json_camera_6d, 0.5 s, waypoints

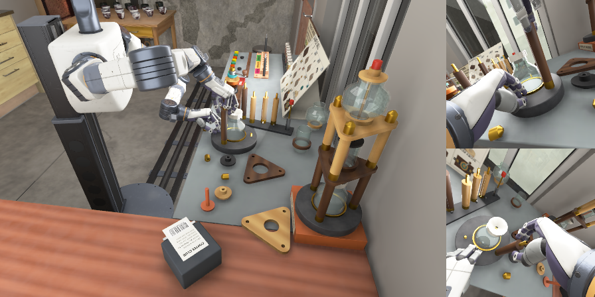R 3 -146 1045, 0 80 60, 99 9 -12, 29, tips 15 25 125, 24 69 125, 6 69 125, -10 41 62, -22 40 55. L -30 -79 1188, 61 72 33, -79 58 19, 3, tips 16 -39 124, 24 -56 126, 6 -56 125, -10 -40 66, -22 -39 60. Base. Camera 710, 0 -79 -61
{"right": {"position": [0.003, -0.146, 1.045], "rotation": [0.151, -0.597, 0.788, 0.989, 0.090, -0.121], "gripper": 0.029, "thumb": [0.015, 0.025, 0.125], "index": [0.024, 0.069, 0.125], "middle": [0.006, 0.069, 0.125], "ring": [-0.010, 0.041, 0.062], "little": [-0.022, 0.040, 0.055]}, "left": {"position": [-0.030, -0.079, 1.188], "rotation": [0.056, 0.382, -0.922, -0.791, 0.581, 0.193], "gripper": 0.003, "thumb": [0.016, -0.039, 0.124], "index": [0.024, -0.056, 0.126], "middle": [0.006, -0.056, 0.125], "ring": [-0.010, -0.040, 0.066], "little": [-0.022, -0.039, 0.060]}, "base": [0.000, 0.000, 0.000]}

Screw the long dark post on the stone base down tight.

{"right": {"position": [0.004, -0.146, 1.044], "rotation": [-0.716, -0.424, 0.554, 0.698, -0.435, 0.569], "gripper": 0.029, "thumb": [0.016, 0.025, 0.124], "index": [0.024, 0.069, 0.125], "middle": [0.006, 0.068, 0.125], "ring": [-0.010, 0.041, 0.065], "little": [-0.021, 0.040, 0.058]}, "left": {"position": [-0.030, -0.075, 1.193], "rotation": [0.060, 0.389, -0.919, -0.795, 0.576, 0.191], "gripper": 0.019, "thumb": [0.009, -0.023, 0.126], "index": [0.024, -0.056, 0.125], "middle": [0.006, -0.056, 0.125], "ring": [-0.010, -0.040, 0.065], "little": [-0.021, -0.039, 0.060]}, "base": [0.000, 0.000, 0.000]}
